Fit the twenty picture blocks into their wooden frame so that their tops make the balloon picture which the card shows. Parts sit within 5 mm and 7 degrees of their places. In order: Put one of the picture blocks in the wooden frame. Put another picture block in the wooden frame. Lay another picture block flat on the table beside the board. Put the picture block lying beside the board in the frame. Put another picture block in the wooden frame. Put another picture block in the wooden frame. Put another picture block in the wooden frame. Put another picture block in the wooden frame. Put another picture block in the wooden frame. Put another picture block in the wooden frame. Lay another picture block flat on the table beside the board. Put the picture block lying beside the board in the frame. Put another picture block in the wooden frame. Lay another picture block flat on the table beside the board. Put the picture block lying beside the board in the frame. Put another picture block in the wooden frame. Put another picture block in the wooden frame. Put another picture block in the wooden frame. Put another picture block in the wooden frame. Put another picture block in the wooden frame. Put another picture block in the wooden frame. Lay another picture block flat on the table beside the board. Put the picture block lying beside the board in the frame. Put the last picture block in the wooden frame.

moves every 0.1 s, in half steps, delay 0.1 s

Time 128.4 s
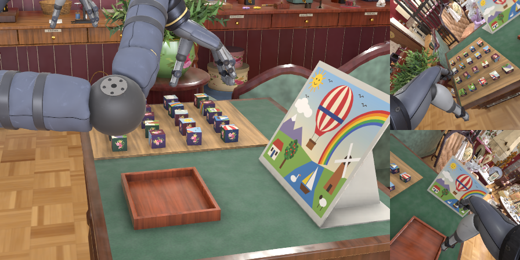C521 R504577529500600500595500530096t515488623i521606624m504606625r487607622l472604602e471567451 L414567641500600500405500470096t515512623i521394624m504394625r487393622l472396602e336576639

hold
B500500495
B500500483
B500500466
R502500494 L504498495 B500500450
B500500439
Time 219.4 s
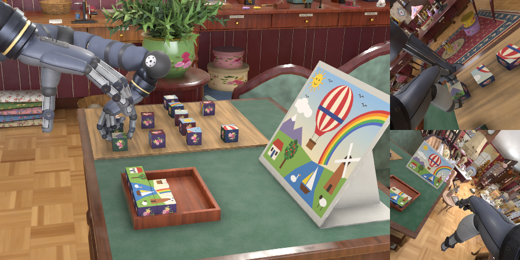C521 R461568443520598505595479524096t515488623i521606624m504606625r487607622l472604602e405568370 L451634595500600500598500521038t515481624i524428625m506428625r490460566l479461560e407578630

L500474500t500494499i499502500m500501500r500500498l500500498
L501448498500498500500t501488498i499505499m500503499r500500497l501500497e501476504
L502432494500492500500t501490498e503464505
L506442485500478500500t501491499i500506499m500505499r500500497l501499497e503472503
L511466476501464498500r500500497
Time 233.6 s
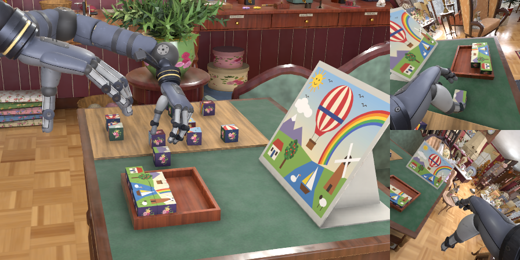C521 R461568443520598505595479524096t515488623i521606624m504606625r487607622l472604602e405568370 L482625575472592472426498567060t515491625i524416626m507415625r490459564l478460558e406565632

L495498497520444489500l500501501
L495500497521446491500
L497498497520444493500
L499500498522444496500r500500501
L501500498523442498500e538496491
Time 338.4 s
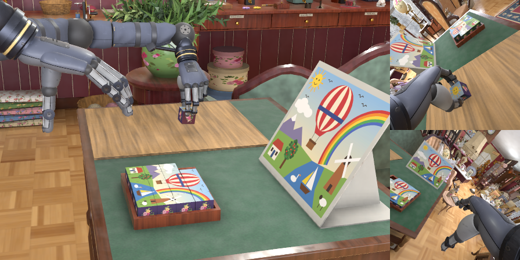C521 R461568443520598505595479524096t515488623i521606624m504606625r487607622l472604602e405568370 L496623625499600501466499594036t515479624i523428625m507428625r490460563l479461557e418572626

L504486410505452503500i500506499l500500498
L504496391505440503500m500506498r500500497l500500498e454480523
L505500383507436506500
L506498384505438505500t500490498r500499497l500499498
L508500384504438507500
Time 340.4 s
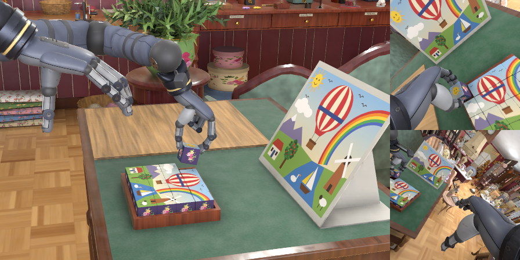C521 R461568443520598505595479524096t515488623i521606624m504606625r487607622l472604602e405568370 L500622548478597495405478476036t515480624i524429625m506429625r490458556l478458551e438571610

L497506497516500500500
L497512495518502501500
L499516496
L499520498
L495520495
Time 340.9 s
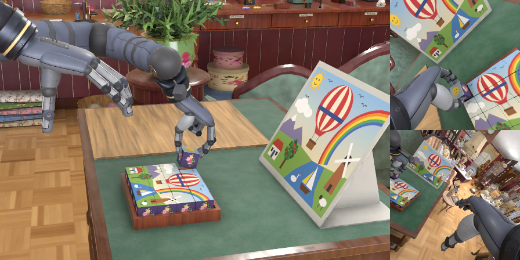C521 R461568442520598505595479524096t515488623i521606624m504606625r487607622l472604602e405568370 L500625548478597505405480475036t515480624i524429625m506429625r490458556l478458551e440571607

L495522495
L497524495
L498524499
L499522502
L499516502
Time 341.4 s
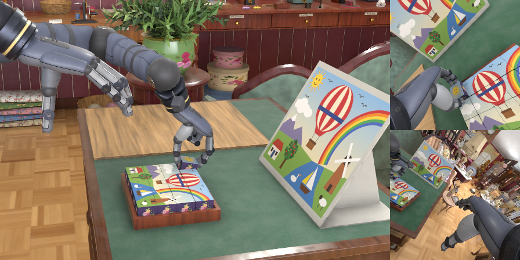C521 R461568443520598505595479524096t515488623i521606624m504606625r487607622l472604602e405568370 L499631547478597504405480475036t515480624i524429625m506429625r490458556l478458551e440574606

L500508500
L500504500
hold
hold
Lt501492499i499503499m500504499
L500502500t500498500i500501500m500501500
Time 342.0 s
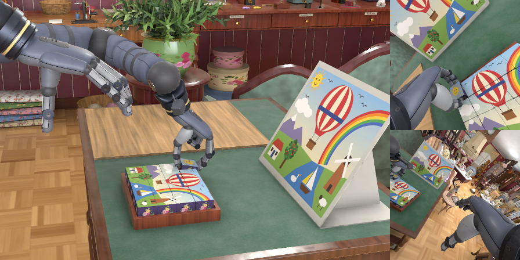C521 R461568443520598505595479524096t515488623i521606624m504606625r487607622l472604602e405568370 L499632547478597504405479475036t514480624i524429625m506429625r490458556l478458551e440575606

Lt500501500i500499500m500499500
L500498500t500502500i500498500m500498500
L498490501t500503500i500496500m500497500
L499474502t500504500i500495500m500495500r500500501
L499446502t501512500i500487500m500487500r500503503l500501501e501474504
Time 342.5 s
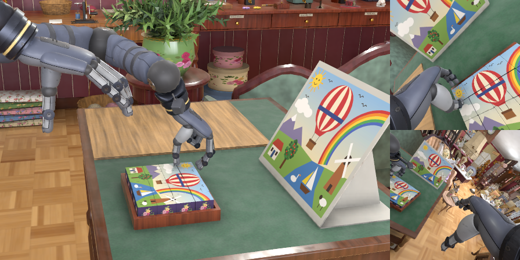C521 R461568443520598505595479524096t515488623i521606624m504606625r487607622l472604602e405568370 L499630547478597504405479475043t514483624i524425625m506425626r490458556l478458551e440574606

L498422501t501510500r500502506l500501504e503462503
L489408510501500498500r500501504l500502504e494462513
L477408523499500496500r500500506l501502506e480462528
L458420542498500491500r500499504
L440436561497500489500l501501504
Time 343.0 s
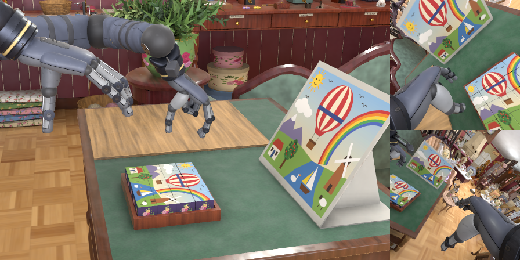C521 R461568442520598505595479524096t515488623i521606624m504606625r487607622l472604602e405568370 L496610551481598504405482475064t515493624i524414625m506414625r490460563l478461557e438566610

L428464576497500487500r500500502
L422486583497500487500
L420500582497500487500
L423500579498500485500
L434500567497500487500
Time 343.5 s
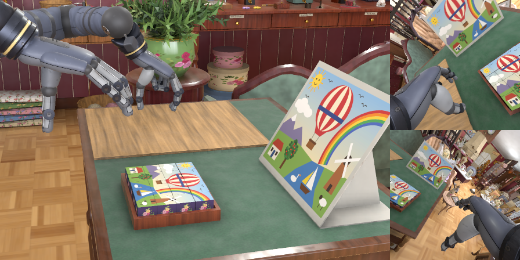C521 R461568443520598505595479524096t515488623i521606624m504606625r487607622l472604602e405568370 L475604573495600501403496475065t515493624i524414625m506414625r490460566l479461559e406563632

L451500551498500491500
L471500531499500496500
L486500515
hold
hold
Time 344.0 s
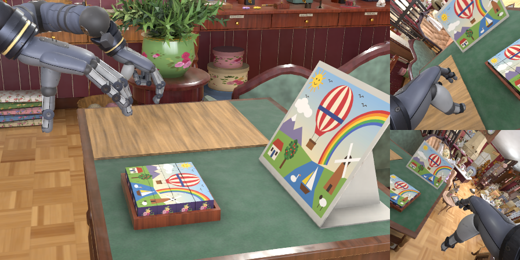C521 R461568443520598505595479524096t515488623i521606624m504606625r487607622l472604602e405568370 L467603581500600500403500475065t515493624i524414625m506414625r490460566l479461559e391562637

L500500500
hold
hold
hold
hold
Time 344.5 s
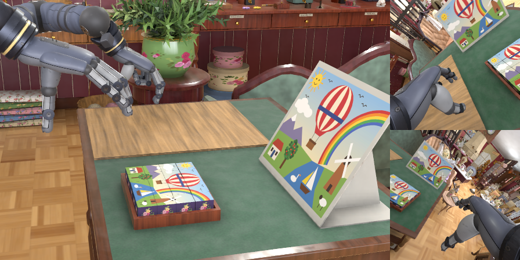C521 R461568443520598505595479524096t515488623i521606624m504606625r487607622l472604602e405568370 L467604581500600500403500475065t515493624i524414625m506414625r490460566l479461559e391562637

hold
hold
hold
hold
hold
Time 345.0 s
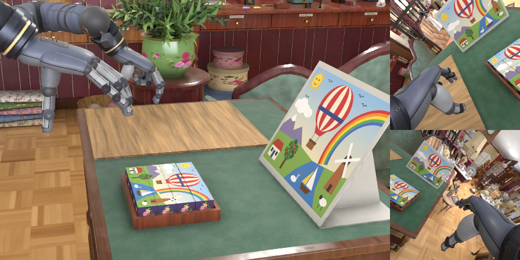C521 R461568443520598505595479524096t515488623i521606624m504606625r487607622l472604602e405568370 L467604581500600500403500475065t515493624i524414625m506414625r490460566l479461559e391562637

done
